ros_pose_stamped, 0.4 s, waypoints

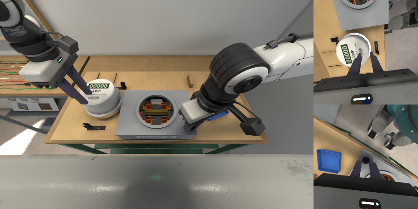R 279 -127 104, 1 0 -100, -38 92 0, 26. L 374 264 164, 1 0 -100, -100 1 -1, 34. Base. Head 0 57. Camera 140 0 474, 54 0 -84, 0 -100 0
right_pose: {position: {x: 0.2790, y: -0.1267, z: 0.1036}, orientation: {x: -0.194, y: 0.981, z: -0.001, w: 0.004}}
right_gripper: {position: 0.0264}
left_pose: {position: {x: 0.3738, y: 0.2637, z: 0.1639}, orientation: {x: -0.705, y: 0.710, z: -0.001, w: 0.003}}
left_gripper: {position: 0.0336}
base: {forward: 0.0000, left: 0.0000, turn_left: 0.000}
head: {pan: -0.002, tilt: 1.002}

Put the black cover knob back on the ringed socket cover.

right_pose: {position: {x: 0.2771, y: -0.1261, z: 0.1016}, orientation: {x: 0.279, y: 0.960, z: 0.002, w: 0.002}}
right_gripper: {position: 0.0000}
left_pose: {position: {x: 0.3739, y: 0.2639, z: 0.1639}, orientation: {x: -0.705, y: 0.710, z: -0.001, w: 0.003}}
head: {pan: -0.002, tilt: 1.000}
